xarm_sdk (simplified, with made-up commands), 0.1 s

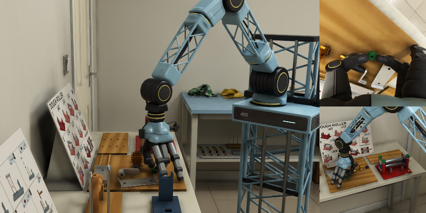R 739 -118 887, 0 0 -100, 32 95 0, 17, tips 0 -23 158, 30 107 170, 0 17 160, -30 106 171. Base. Camera 1805 712 1404, -78 -59 -21, -61 79 2
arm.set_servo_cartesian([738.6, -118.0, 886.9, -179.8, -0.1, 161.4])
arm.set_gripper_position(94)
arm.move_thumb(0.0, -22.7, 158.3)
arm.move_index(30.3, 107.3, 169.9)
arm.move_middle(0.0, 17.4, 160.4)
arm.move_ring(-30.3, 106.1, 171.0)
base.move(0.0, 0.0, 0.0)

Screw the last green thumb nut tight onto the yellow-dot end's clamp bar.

arm.set_servo_cartesian([738.7, -118.0, 898.3, -179.9, -0.1, 161.4])
arm.set_gripper_position(10)
arm.move_thumb(0.0, -16.8, 155.3)
arm.move_index(30.3, 99.2, 174.5)
arm.move_middle(0.0, 8.4, 156.3)
arm.move_ring(-30.3, 101.5, 173.6)
